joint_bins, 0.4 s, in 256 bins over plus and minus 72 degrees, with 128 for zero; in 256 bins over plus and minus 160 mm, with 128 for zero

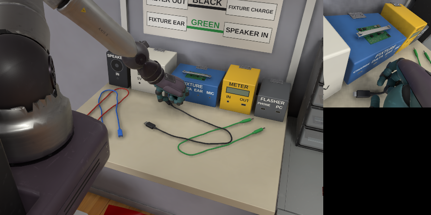R joints -30 73 -43 97 64 4 30, 601 -98 17, 21 8 -97, 37 -93 0, 9, tips 18 30 106, 18 65 108, 6 43 74, -10 40 66, -21 39 60. Torso joints 814. Base. Camera -256 -306 579, 80 23 -55, 28 -96 1

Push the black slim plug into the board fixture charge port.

142 121 144 128 110 118 110 25 128 128 128 128 128 128 128 128 128 128 128 128 128 128 128 128 128 128 128
